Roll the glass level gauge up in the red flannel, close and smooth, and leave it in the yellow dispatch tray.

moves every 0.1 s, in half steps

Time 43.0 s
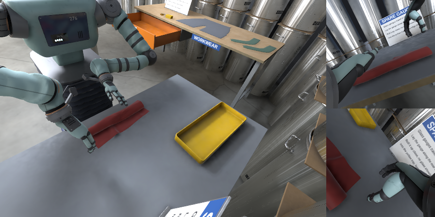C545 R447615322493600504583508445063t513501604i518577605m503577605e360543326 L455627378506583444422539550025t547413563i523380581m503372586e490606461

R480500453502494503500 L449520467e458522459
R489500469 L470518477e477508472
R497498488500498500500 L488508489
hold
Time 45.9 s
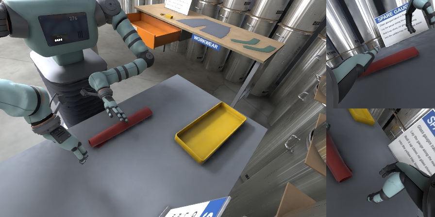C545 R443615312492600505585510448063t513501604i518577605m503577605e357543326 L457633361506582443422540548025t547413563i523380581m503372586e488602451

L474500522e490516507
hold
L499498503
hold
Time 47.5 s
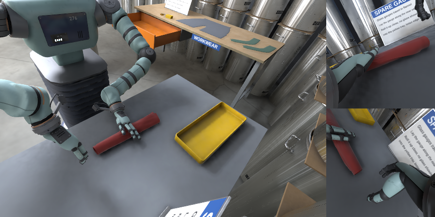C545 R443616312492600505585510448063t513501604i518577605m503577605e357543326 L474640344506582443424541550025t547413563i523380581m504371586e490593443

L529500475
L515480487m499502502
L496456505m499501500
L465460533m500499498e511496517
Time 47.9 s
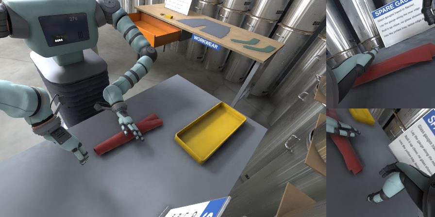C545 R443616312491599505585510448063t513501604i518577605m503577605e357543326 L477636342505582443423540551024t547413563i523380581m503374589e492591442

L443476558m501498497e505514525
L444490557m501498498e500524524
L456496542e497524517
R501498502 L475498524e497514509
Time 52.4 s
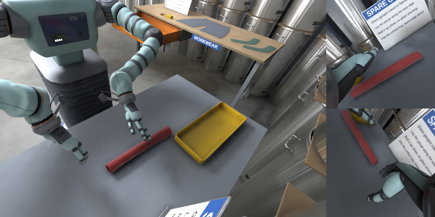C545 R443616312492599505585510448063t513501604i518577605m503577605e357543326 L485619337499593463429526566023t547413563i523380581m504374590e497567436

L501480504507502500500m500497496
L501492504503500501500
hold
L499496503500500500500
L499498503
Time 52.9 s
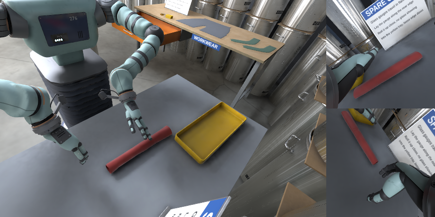C545 R443616312491599505585510448063t513501604i518577605m503577605e357543326 L485617337499594465430524567024t547413563i523380581m504374589e497564436

L493512504493500500500
L487528506486498500500m500501500
L484542508478496500500m500497497
L480552509473496499500
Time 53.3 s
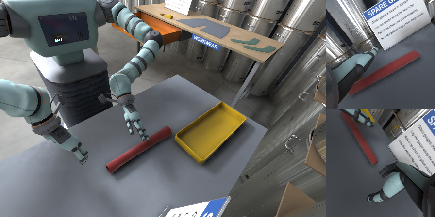C545 R443616312492599505585510448063t513501604i518577605m503577605e357543326 L483622338500591459429529564023t547413563i523380581m504375591e497572438

L480554509474496501500m500496495e483566511
L484550508478496500500m500500499e482556510
L487540506487498499500e483542504
L493532504494500499500m500501500e487526499
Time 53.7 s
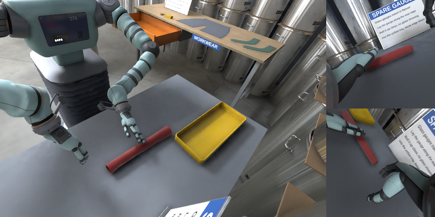C545 R443616312491599505585510448063t513501604i518577605m503577605e357543326 L479635339501582443427539556023t547413563i523380581m504375590e494585440

L492518510m500496495
L488508515m499500500
L487504516m498500499
L485504517m497500499
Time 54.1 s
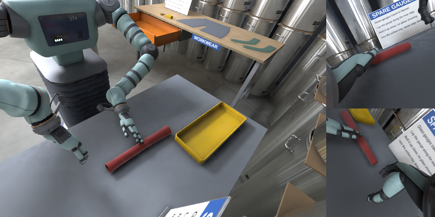C545 R443616312492599505585510448063t513501604i518577605m503577605e357543326 L477637341502581442428541556025t547413563i523380581m506371586e493587442

L486504519m497500498
L488500518m496500498
L492482513502500503500m496501498
L501462504504500502500e512474497
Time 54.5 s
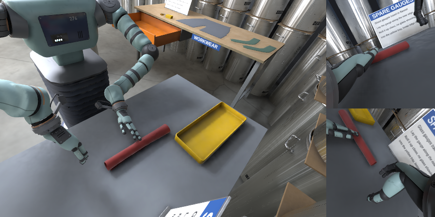C545 R443616312491599505585510448063t513501604i518577605m503577605e357543326 L474636344501582442427540556025t547413563i523380581m503371585e494589444

L514446493513502501500m499500499e516448484
L527438482523506502500m501501502e516428477
L533438478526508499500e513420472
L533440478526506499500m502500501
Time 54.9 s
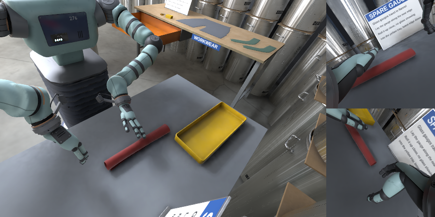C545 R443616312492600505585510448063t513501604i518577605m503577605e357543326 L480625341499589454430532564025t547413563i523380581m503372586e497574440

L527450482522504500500
L518464488514504500500
L509480496
hold
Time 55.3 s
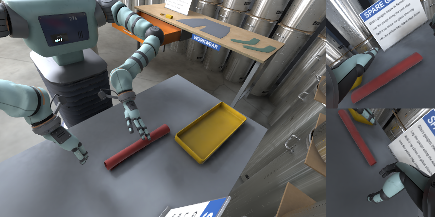C545 R443616312491599505585510448063t513501604i518577605m503577605e357543326 L484618337498594465432524569025t547413563i523380581m504371585e498565437

L499496503500500500500
hold
Li500500501
Lt509506503i499504505m500502502
Lt519527517i498510511m500510509
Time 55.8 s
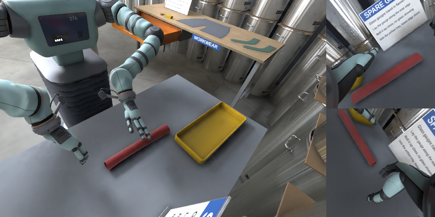C545 R443616312492599505585510448063t513501604i518577605m503577605e357543326 L484617337498594465432524569026t548414563i523380582m504371586e497565436

Lt512553532i496523518m499525516
Lt483573539i496523517m499529516
Lt451575527m500528511
Lt457551512i499512506m500518505
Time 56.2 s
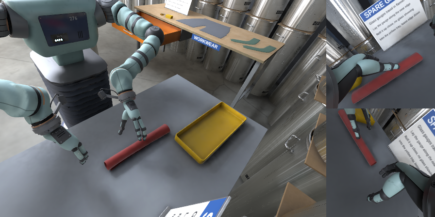C545 R443616312491599505585510448063t513501604i518577605m503577605e357543326 L484617337498594465432524569068t545483604i518404601m503401604e497565436

Lt470527500m500509502
Lt488511497
R498496504 L499496506502500499500t493498500i500507502m500504500
R487494509 L492496510507500500500t496490501i500512502m500509500
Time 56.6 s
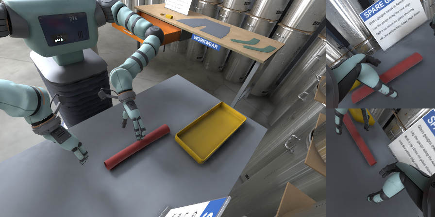C545 R443616312491599505585510448063t513501604i518577605m503577605e357543326 L484617338499594466432524569081t514509604i518412605m503411605e498565436

R475492517 L485496517514500500500t498485501i500514501m500512500
R462490523 L476494526523502499500i500511500m500512500
R453488527 L471492532528502498500t500499500i500498500m500500499
R450486529 L472492533531502499500t500496500i500502500m500502500e489468481
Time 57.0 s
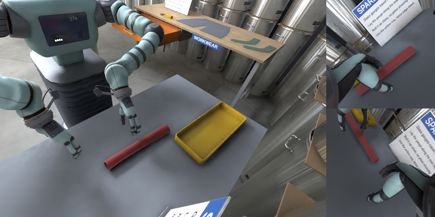C545 R435614317492600505585510448063t513501604i518577605m503577605e349541326 L479617343499598481432514572059t513495605i518425606m503423605e497561435

R453486527 L472492531529502500500t500498500i500501500m500503500
R464490522 L476494526524500500500i500502499m500505500
R475492517 L483496518517500500500i500502499m500505500
R487494509 L493496512509500499500t500497500i500501500m500501500
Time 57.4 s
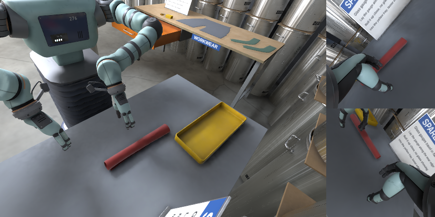C545 R428613321492600505585509448063t513501604i518577605m503577605e341539327 L475617349500600498433501574055t513493605i518426605m503425605e495556431

L499496506t500501499i500502500m500502500
Lt500498500i500503500
Lt500493500i500507500m500504500
Lt500501500i499500500m500501500 B501500500
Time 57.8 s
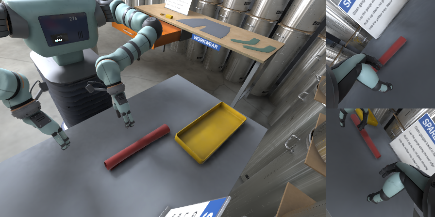C545 R427612322492600505585510448063t513501604i518577605m503577605e341539327 L474617349500600500433500574049t513491605i518430605m504428605e494556431

Li500498500 B508500500
R499498503 B521501500
R504502499 Lm500499500 B535502500
B543503500
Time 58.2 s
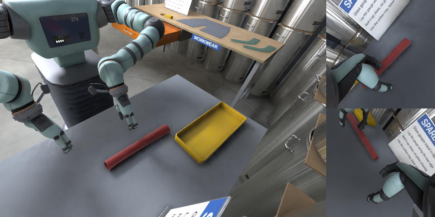C545 R432612316492600505585509448063t513501604i518577605m503577605e348539321 L480616344501600500433501574052t513493605i518428605m504429605e500556425

B543503500
B538502501
B527502501
B512501500
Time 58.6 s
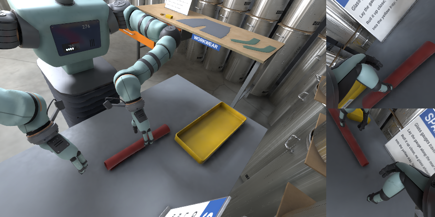C545 R446613304491599506585511449063t513501604i518577605m503577605e359539310 L494618331500600501433499574053t513493605i518428605m504428605e513555414

R491490511497500499500
hold
hold
hold
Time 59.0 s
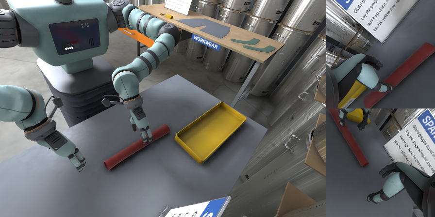C545 R445612305492600504585509448063t513501604i518577605m503577605e360539310 L492616333501600500433501574053t513493605i518428605m504428605e513555414

hold
hold
hold
hold
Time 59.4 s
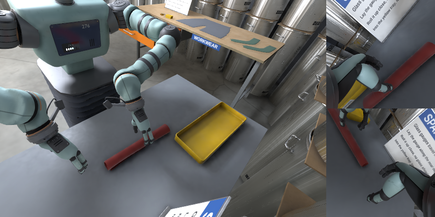C545 R446613304491599505585510448063t513501604i518577605m503577605e360539310 L493617332500600500433500574053t513493605i518428605m504428605e513556414

hold
L498518504t500498500i500503500m500502500
L496538505500498500500t500495500i500505500m500505500
L496544505i500505500
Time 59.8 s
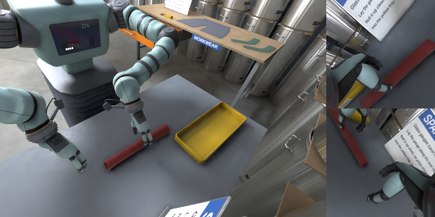C545 R446613304491599505585510448063t513501604i518577605m503577605e360539310 L493621332501600500432500574049t513492605i518431605m504430605e513558413

L495542503498500501500t500495500i500505500m500505500
L498536504t500496500i500505500m500505500
L501528504t500496500i500505500m500505500
L498516504t500496500i500505500m500505500
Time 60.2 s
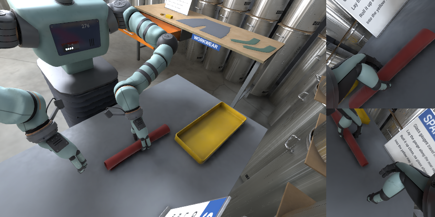C545 R446612304491600505585510448063t513501604i518577605m503577605e360539310 L492630333500600500432500574038t513487605i518437605m504436605e512564413

Lt500496500i500505500m500505500
Lt500496500i500505500m500505500
Lt500496500i500505500m500505500
Lt500495500i500505500m500505500
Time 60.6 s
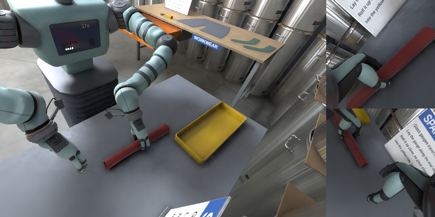C545 R446612304491600505585510448063t513501604i518577605m503577605e360539310 L492631333500600500432500574029t513483605i518442605m504441605e512565413

Lt500495500i500505500m500505500
Lt500494500i500506500m500506500
Lt500498499i500507499m500506499
Li500508499m500507499
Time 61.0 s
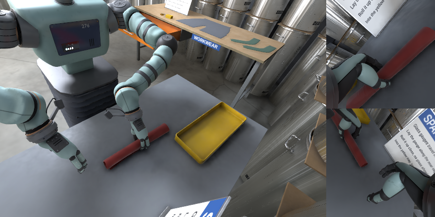C545 R446612304491600505585510448063t513501604i518577605m503577605e360539310 L492631333500600500432500574027t513483605i518444606m503444606e512565413

Lt500492499i500505499m500503499
L499494503t501485498i499507498m500504498
L499472503t500497500i500503499m500507499
L501446502t500495499m500503499
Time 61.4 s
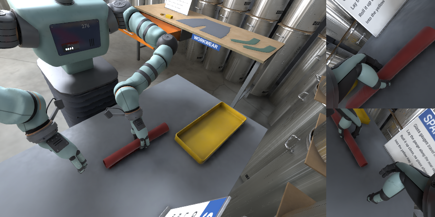C545 R446613304491599505585510448063t513501604i518577605m503577605e360539310 L492630333500600500432500574026t512484605i518446606m503445606e512563413

L502418503t501488498i500508498m500505498
L509402506t501481496i499511497m500505497e510440508
L537416511t502477495i499513496m500507497
L567440517
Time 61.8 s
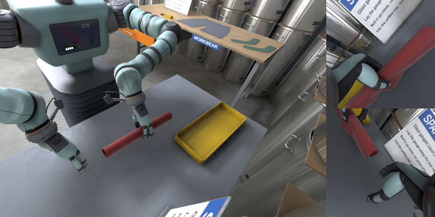C545 R445612304491600505585510448063t513501604i518577605m503577605e360539310 L496611333500600500432500574025t512485605i518448606m503447606e515552416

L591470523500502500500
L602490526500504500500
L602498526500504500500
L602498526
